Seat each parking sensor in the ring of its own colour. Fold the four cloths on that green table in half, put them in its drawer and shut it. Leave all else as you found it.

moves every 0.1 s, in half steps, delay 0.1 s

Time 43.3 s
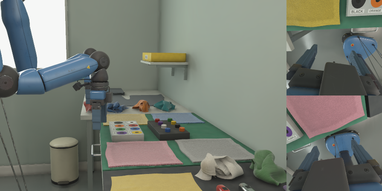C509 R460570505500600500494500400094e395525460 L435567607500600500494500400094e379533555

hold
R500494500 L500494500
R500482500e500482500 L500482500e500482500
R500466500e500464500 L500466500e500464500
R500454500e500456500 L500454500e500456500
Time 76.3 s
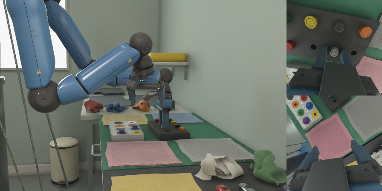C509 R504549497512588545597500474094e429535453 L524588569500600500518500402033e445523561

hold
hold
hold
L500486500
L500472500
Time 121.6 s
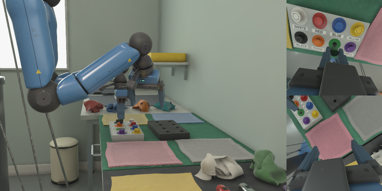C509 R504549497512588545597500474094e429535453 L474577563500600500518500402023e397535557

hold
hold
L500508500
L498516501
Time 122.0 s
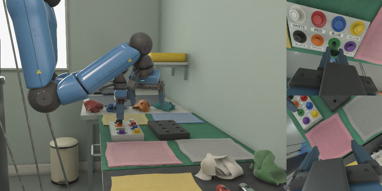C509 R504549497512588545597500474094e429535453 L474578563500600500518500402023e397535557

L498520501
L500520500
L500516500
L500512500
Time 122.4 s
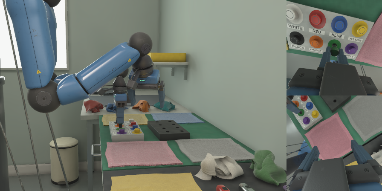C509 R504549497512588545597500474094e429535453 L474582563500600500518500402023e396535557

L500510500
L500510500
L500512500
L500514500
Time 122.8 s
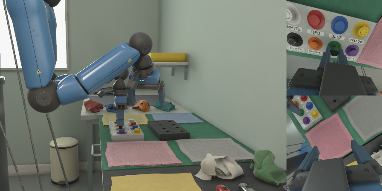C509 R504549497512588545597500474094e429535453 L474585563500600500518500402023e395535556

L500516500
L500516500
L498512501
L500508500
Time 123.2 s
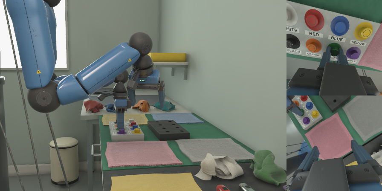C509 R504549497512588545597500474094e429535453 L474588563500600500518500402023e395535556

L500506500
L500508500
L500510500
hold
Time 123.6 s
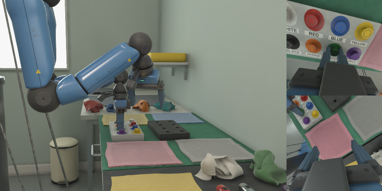C509 R504549497512588545597500474094e429535453 L474588563500600500518500402023e395535556

hold
L500504500
L500500500500500500521
hold
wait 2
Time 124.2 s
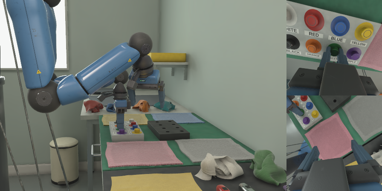C509 R504549497512588545597500474094e429535453 L474588563500600500518500402023e395535556

hold
hold
L500496500
L500486500
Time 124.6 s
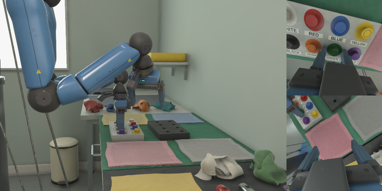C509 R504549497512588545597500474094e429535453 L474588563500600500518500402044e395535556

L499474498
L500468500
L500470500
L500482500
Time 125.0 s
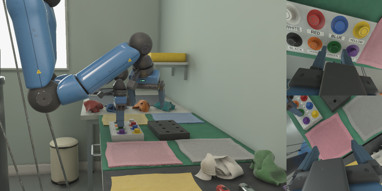C509 R504549497512588545597500474094e429535453 L474584563500600500518500402044e395535556

L500494500
hold
hold
R488512494498512504495 L495500486
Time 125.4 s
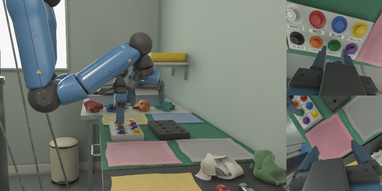C509 R504549497512588545597500474094e429535453 L474581563500600500518500402044e396535556

R475526486493524508490 L491500472
R470530483490528510500 L489500466
R470530483490528510486 L489500466
R471530484490530510500 L489500466
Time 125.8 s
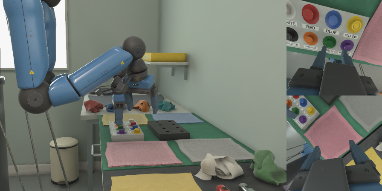C509 R499554494514591538591504458080e423535452 L473582557500600500518500402044e394535557

R474530485490530510495 L490500467
R472530486492528509500 L490500467
R471532484493528510495 L490500467
R471530484491528512500 L490500467
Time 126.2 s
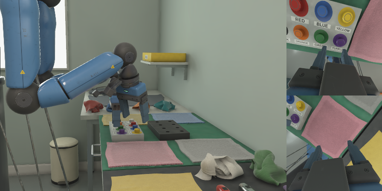C509 R493561491515595529579506439070e415535449 L471582550500600501518500402044e392535558

R470530483490528510495 L490500467
R470530483490528510500 L490500467
R471530484490530510495 L490500467
R469530486492530509500 L489500466
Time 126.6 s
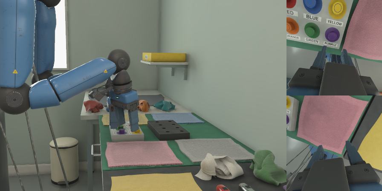C509 R486568487512597519563507422060e410535447 L469582542500600501518501402044e391535559

R469530486493528510495 L489500466
R471530484491528512500 L490500467
R470528483490528510495 L490502467
R468528484492528509500 L492502466
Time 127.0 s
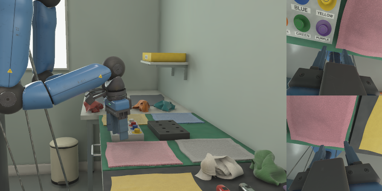C509 R480574484508599510543505410050e406534444 L466582535500600501518501402044e391535560

R469530486492528509495 L492500466
R469530486491528512500 L490498467
R472526486493526510500 L490500470
R481516492495516506500 L494500482
